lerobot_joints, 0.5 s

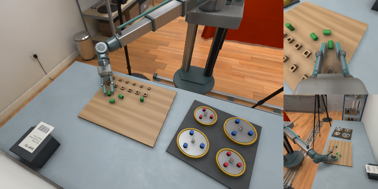R joints 32 82 203 203 61 -66 94, 940 -335 30, 71 50 -50, 58 -81 0, 27. Torso joints 628. Base. Camera 1369 97 633, -58 -32 -75, -41 91 -7
{"j1.pos": 31.6, "j2.pos": 81.7, "j3.pos": 202.5, "j4.pos": 202.7, "j5.pos": 60.8, "j6.pos": -65.9, "j7.pos": 94.0, "grip.pos": 28, "t1.pos": 627.9, "forward.pos": 0.0, "left.pos": 0.0, "turn_left.pos": 0.0}

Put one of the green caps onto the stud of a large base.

{"j1.pos": 31.6, "j2.pos": 81.7, "j3.pos": 202.5, "j4.pos": 202.6, "j5.pos": 60.8, "j6.pos": -65.9, "j7.pos": 94.0, "grip.pos": 0, "t1.pos": 627.8, "forward.pos": 0.0, "left.pos": 0.2, "turn_left.pos": 0.0}
